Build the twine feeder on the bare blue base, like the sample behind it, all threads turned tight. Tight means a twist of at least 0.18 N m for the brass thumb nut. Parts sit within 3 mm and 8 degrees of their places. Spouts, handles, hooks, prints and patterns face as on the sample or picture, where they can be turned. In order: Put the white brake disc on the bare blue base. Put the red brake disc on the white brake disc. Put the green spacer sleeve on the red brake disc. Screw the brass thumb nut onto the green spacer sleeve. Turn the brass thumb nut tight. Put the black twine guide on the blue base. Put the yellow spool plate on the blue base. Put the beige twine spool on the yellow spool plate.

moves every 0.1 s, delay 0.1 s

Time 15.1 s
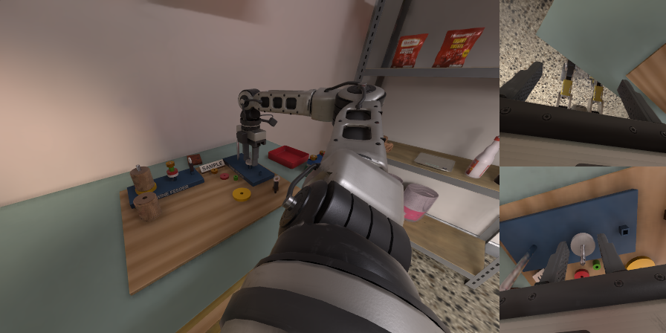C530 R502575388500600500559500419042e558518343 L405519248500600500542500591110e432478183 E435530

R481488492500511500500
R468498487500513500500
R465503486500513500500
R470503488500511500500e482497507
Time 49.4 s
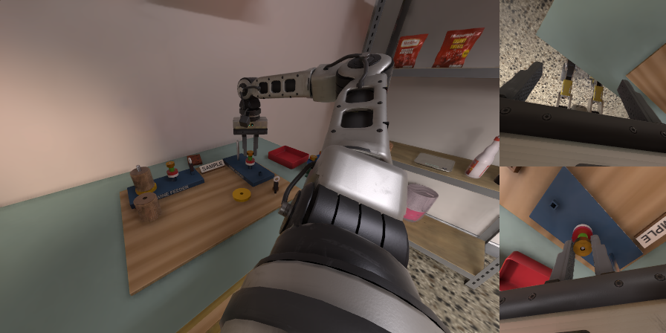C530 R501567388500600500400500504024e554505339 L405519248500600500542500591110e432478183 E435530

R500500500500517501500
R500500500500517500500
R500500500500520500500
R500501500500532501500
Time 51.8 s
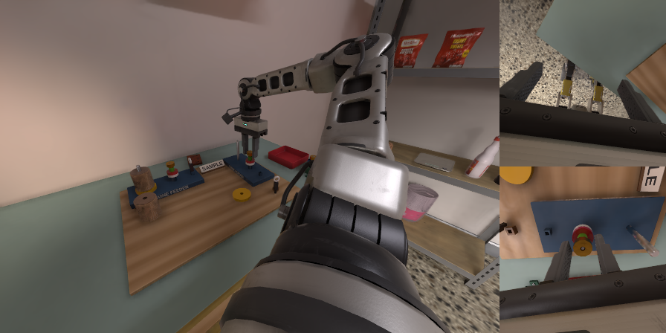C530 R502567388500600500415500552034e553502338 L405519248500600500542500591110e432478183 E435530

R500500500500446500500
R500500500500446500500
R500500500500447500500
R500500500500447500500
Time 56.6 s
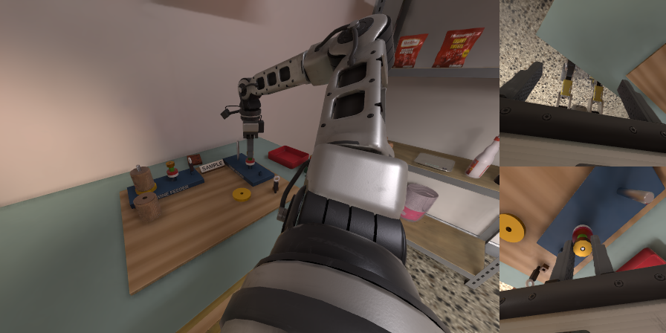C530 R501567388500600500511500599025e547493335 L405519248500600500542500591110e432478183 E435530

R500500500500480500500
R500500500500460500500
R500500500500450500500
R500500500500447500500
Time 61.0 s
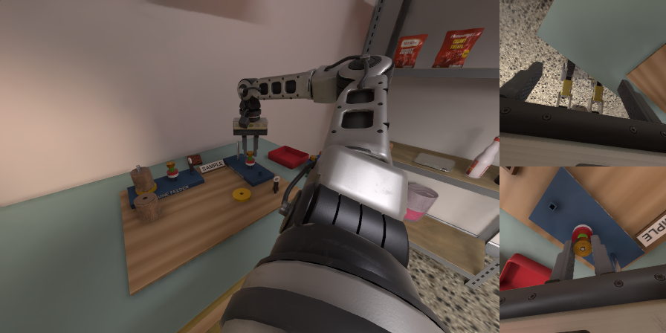C530 R501567388500600500402500518024e554505339 L405519248500600500542500591110e432478183 E435530

R500501500500554501500
R500501500500554500500
R500501500500554500500
R500501500500553500500e493489496
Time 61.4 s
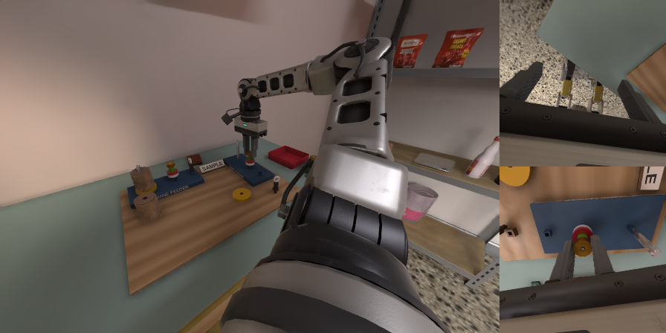C530 R501567388500600500444500583024e551498337 L405519248500600500542500591110e432478183 E435530

R500501500500552500500
R500501500500546500500
R500501500500536500500
R500501500500520500500
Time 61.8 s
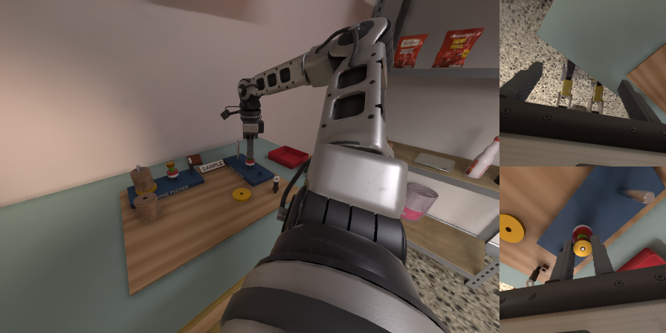C530 R501567388500600500505500600024e548495336 L405519248500600500542500591110e432478183 E435530

hold
hold
R500501500500486500510
R500501500500471500500
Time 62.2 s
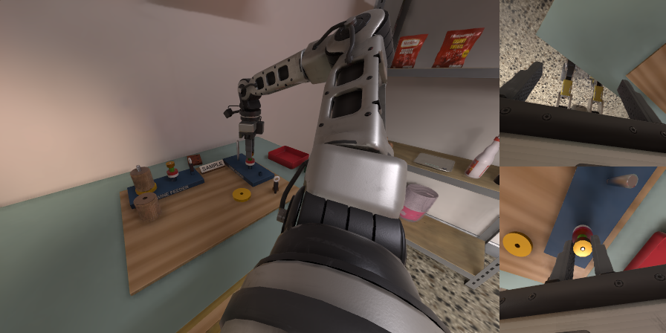C530 R501567388500600500521500598024e547494336 L405519248500600500542500591110e432478183 E435530

R500500500500458500500
R500499500500450500500
R500499500500447501500
R500500500500447500500
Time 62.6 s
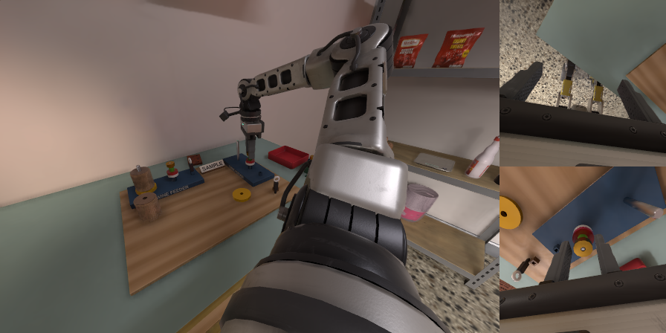C530 R501568388500600500467500595034e550498337 L405519248500600500542500591110e432478183 E435530

R500500500501446500500
R500500500500446500500
R500500500500447500500
R500501500500447500500
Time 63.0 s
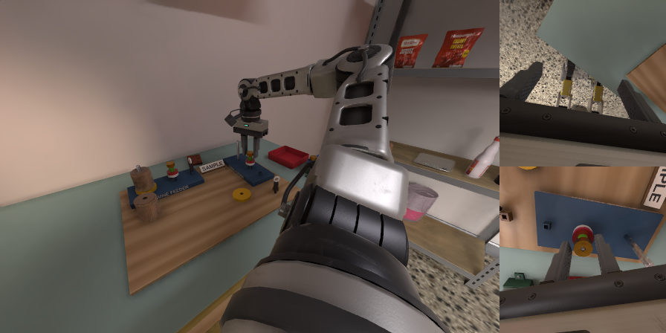C530 R502567388500600500410500543034e554504339 L405519248500600500542500591110e432478183 E435530

R500500500500446500500
R500500500500446500500
R500500500500446500500
R500500500500446500500
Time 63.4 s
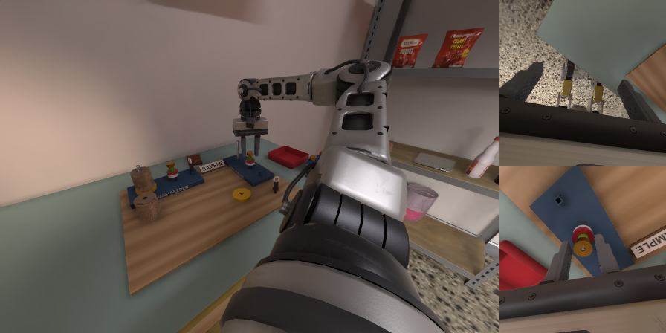C530 R502568388500600500409500457034e556510341 L405519248500600500542500591110e432478183 E435530

R500500500500446500500
R500500500500447500500
R500500500500447500500
R500500500500446500500
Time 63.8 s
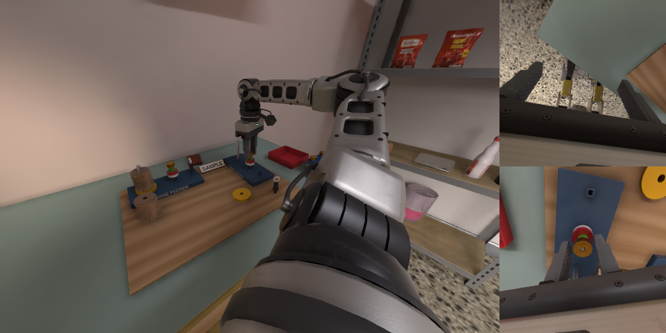C530 R502567388500600500466500406034e557514342 L405519248500600500542500591110e432478183 E435530

R500501500500446500500
R500500500500446501500
R500500500500446500500
R500500500500446500500
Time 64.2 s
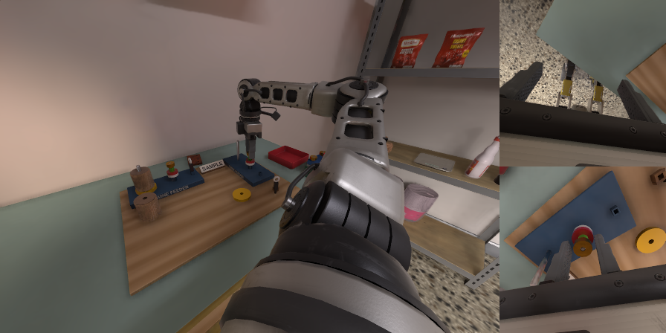C530 R502568388500600500535500406034e558516343 L405519248500600500542500591110e432478183 E435530

R500500500500447500500
R500500500500448500500
R500500500500454500500
R500500500500466500479
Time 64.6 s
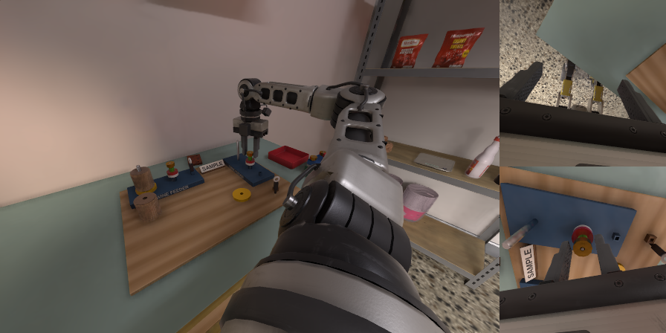C530 R501568388500600500594500466034e558519343 L405519248500600500542500591110e432478183 E435530

R500500500500494500500
R500500500500521500500
R500500500500540500500
R500500500500549500500e500498499
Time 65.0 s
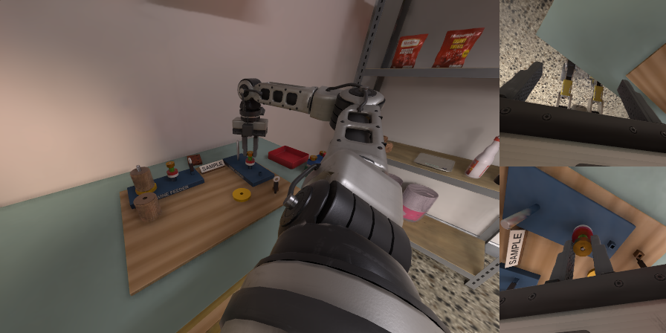C530 R501568388500600500596500471024e558519343 L405519248500600500542500591110e432478183 E435530

R500501500500553500500
R500502500500554500500
R500502500500554500500
R500502500500554500500
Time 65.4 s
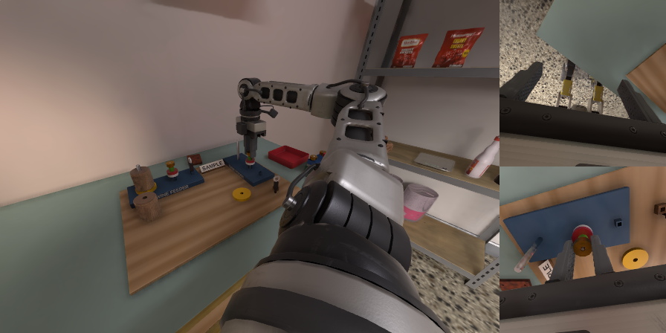C530 R501567388500600500541500409024e558517343 L405519248500600500542500591110e432478183 E435530

R500502500500554500500
R500502500500554500500
R500502500500554500500
R500502500500554500500
